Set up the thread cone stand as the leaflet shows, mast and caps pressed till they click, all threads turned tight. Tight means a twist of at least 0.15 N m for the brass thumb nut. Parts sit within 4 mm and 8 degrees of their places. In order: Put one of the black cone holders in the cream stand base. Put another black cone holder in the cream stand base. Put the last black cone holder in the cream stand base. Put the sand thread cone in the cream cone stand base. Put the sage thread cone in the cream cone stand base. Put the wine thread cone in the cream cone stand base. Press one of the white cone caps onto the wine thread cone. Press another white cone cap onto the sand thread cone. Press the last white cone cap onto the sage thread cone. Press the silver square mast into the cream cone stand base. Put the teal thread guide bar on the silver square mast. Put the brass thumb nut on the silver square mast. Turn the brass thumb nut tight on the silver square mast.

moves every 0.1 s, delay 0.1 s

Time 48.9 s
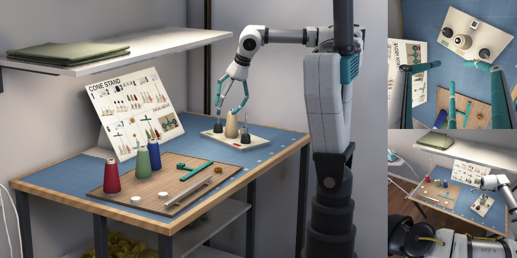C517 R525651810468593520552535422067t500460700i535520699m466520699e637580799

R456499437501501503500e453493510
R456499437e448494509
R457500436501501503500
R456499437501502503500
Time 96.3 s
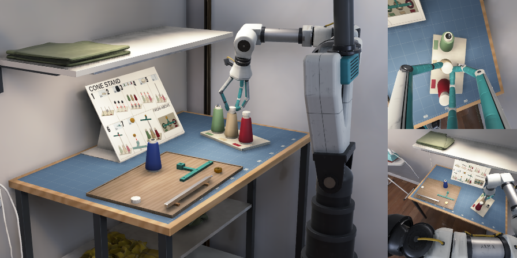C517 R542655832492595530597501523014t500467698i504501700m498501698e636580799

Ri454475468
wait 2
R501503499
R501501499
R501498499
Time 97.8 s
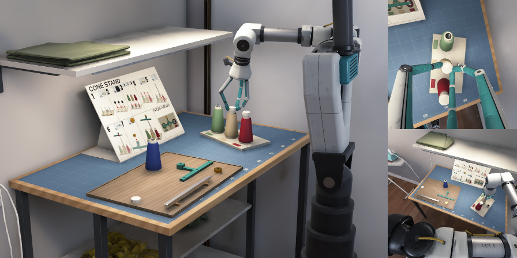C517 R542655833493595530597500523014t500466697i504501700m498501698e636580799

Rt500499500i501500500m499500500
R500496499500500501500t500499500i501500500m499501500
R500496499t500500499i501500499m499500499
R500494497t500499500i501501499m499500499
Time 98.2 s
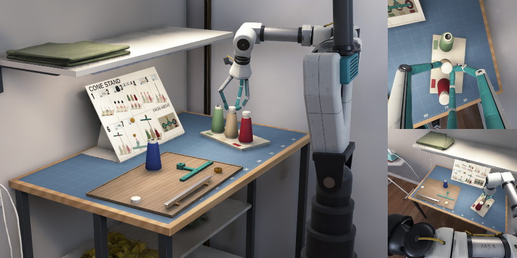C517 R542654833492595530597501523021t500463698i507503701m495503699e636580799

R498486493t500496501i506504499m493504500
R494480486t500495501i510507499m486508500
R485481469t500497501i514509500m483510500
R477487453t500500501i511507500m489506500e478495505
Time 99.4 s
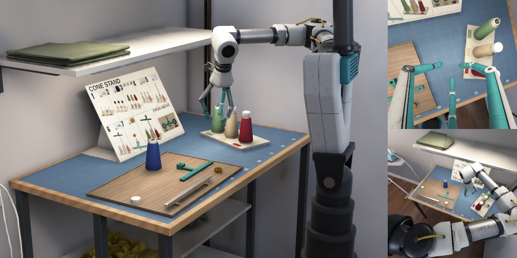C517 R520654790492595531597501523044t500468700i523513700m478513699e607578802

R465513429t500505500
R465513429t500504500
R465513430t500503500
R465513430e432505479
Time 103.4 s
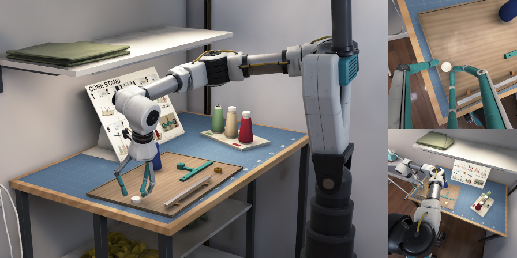C517 R464679677492595531597500523030t500454700i507504700m492504700e519594726

R500511499
R501507499
hold
R501501499
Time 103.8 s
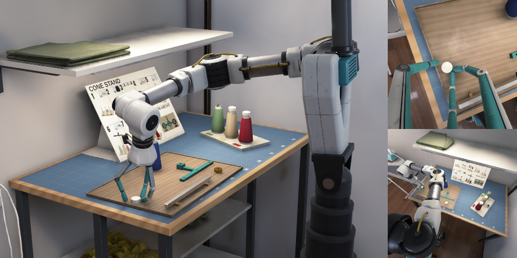C517 R464683677493595530597500523029t500454700i507504700m493504700e520596726

hold
Rm499500500
Rm498501500
Rt500503500i497498500m502499500
Rt500505500i495497500m503498501
Rt500505500
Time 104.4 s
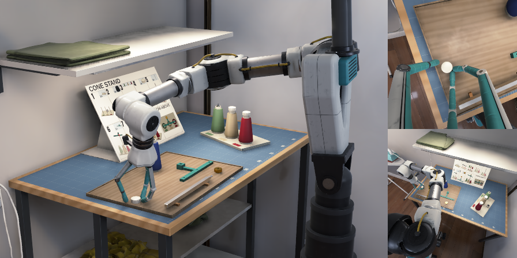C517 R464683677493595530597500523025t500456700i505503700m495503699e520596726

Rt500505499m503498500
Rt500505500
Rt500505500
Rt500500501
Rt500504499i491496496m507496497
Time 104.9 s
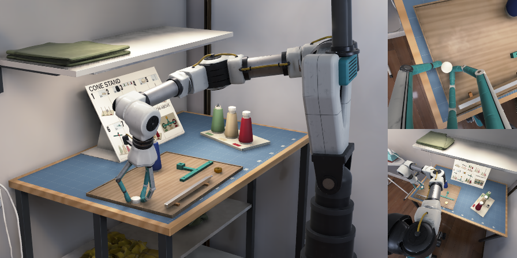C517 R464683677493595530597500523020t500462700i505502701m495502700e520596726

Rt500509498i485492494m513493495
Rt500513497i481490491m517491492
Rt500508498i488493494m511494495
hold
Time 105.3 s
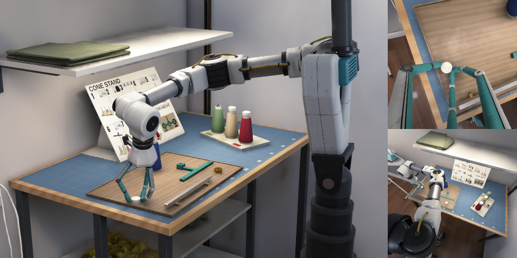C517 R464683677493595530597500523016t500463699i502501700m497501699e520596726

Ri489493495
hold
Ri488494495
hold
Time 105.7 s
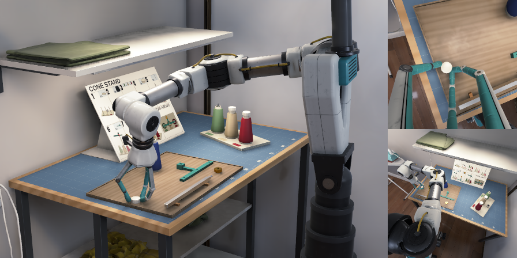C517 R464683677493595530597500523017t500463699i503501700m497501699e520596726

hold
R504490505
R508480513
R517472529
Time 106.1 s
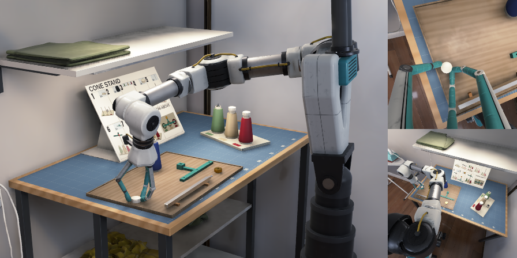C517 R464681678492595530597500523017t500463699i503501700m497501699e520595728

R526470543500499500500
R532472555
R536474562
R538476565500499499500
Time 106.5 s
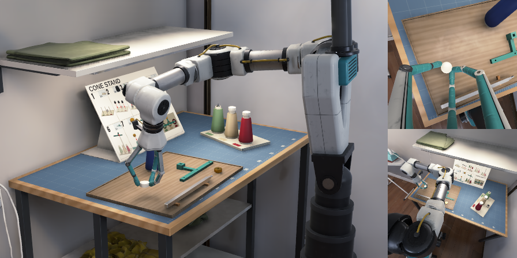C517 R472673693491595530597501524016t500463699i503502700m497501699e526590746

R539477566t500509499i487492494m513494495
R539478565t500510499i485492493m514493494
R539478565t500512498i484491492m515492493
R539478565501499499500t500509498i486492493m513493494
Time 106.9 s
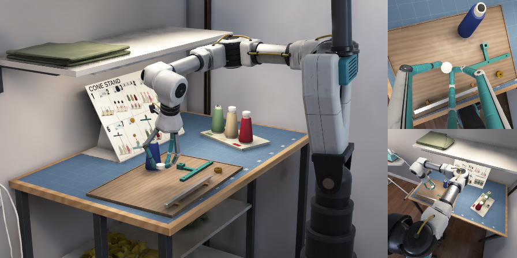C517 R483666714492595529597501525016t500463699i502501700m497501699e538585766

R538478565t500507499i489493495m511495496
R538479565m511495495
R539480565500499499500
R539481566
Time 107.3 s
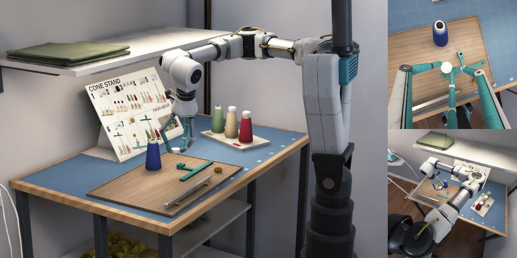C517 R494660734491595530597501526017t500463699i503501700m496501699e555581783

R539482566500499500500
R539483566
R539483566501499500500
R539483566e577492526
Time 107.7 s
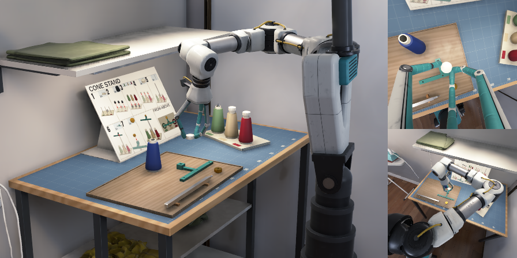C517 R504656753491595529596501527016t500463699i503501700m497501699e571579792

R540484566501499499500e576493520
R540485567
R539486567500499499500
R539488567
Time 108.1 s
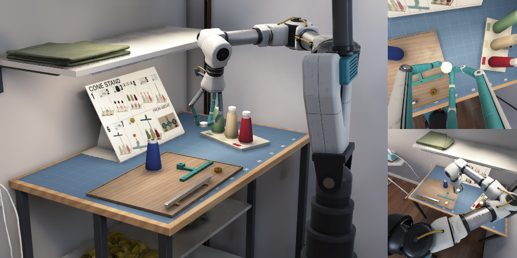C517 R517651776491595529596501528016t500463699i503501700m497501699e600577801

R539488567501499500500
R540488567501499500500
R540489567
R540489568501499500500
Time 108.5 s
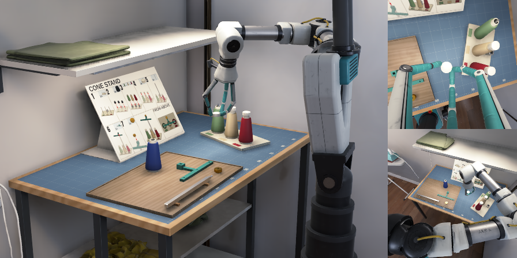C517 R529648798491595529596501529016t500463699i503501700m497501699e621578802

R539490568
R537491569501499500500
R533492570
R522495572501499500500
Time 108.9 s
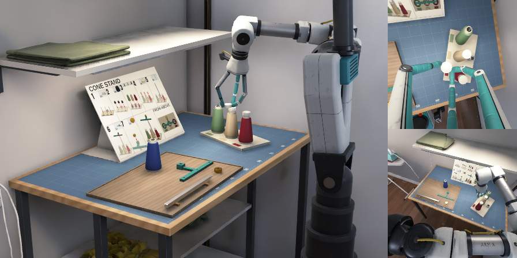C517 R539645819490595529595500530016t500463699i503501700m497501699e636579799

R508500572
R488507568
R471511561501499500500t500509499i488493494m511495496e463497509
R463513547t500510498i486492493m513494495
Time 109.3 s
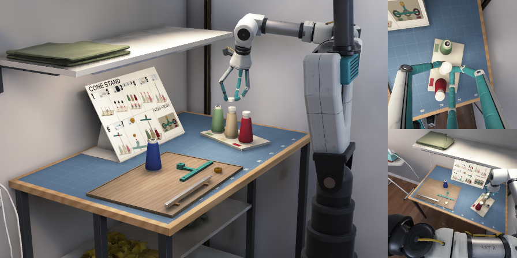C517 R540646838490595529595500531016t500463699i503501700m497501698e636580799

R464511534t500511498i484492492m514493494
R475507519t500512498i484491492m515492493
R486503509
Rt500507499i489494495m510495496
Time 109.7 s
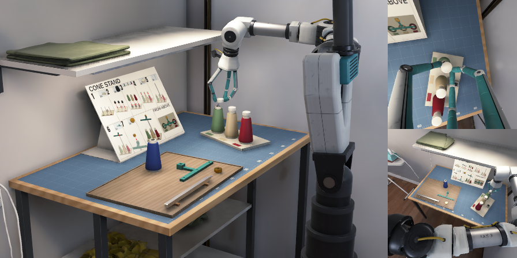C517 R529650850490595529595500531015t500463699i502501700m497501699e622579801

hold
hold
hold
R500500498
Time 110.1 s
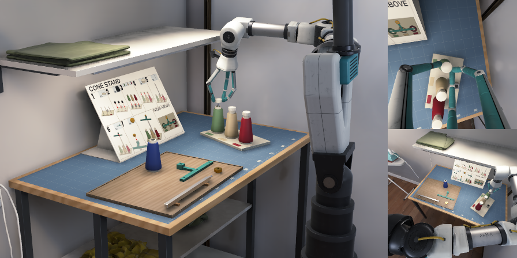C517 R529650850490595530595500531016t500463699i502501700m497501699e622579801

R500501497
R500504497
R500507498
R501508498
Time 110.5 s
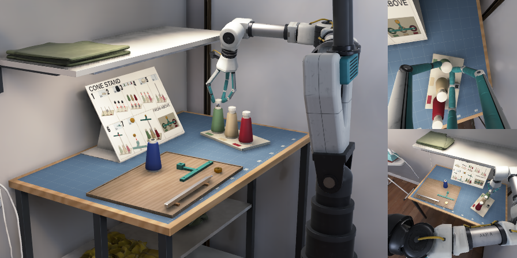C517 R528652850490595530595500531016t500463699i502502700m497501699e622579801

R501508498
Rt500508499i488493494m511494495
Rt500507499i489493495
hold
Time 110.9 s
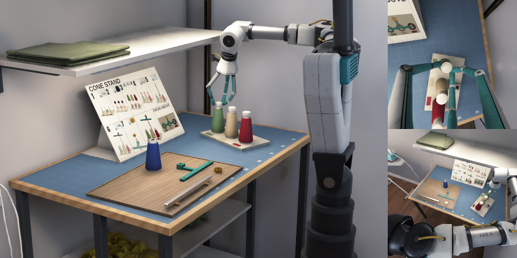C517 R529654850490595530595500531016t500463699i502502700m497501699e622580801

Rm510495496
R500499499499500500500
Rt500508499i488493494m510494495
hold
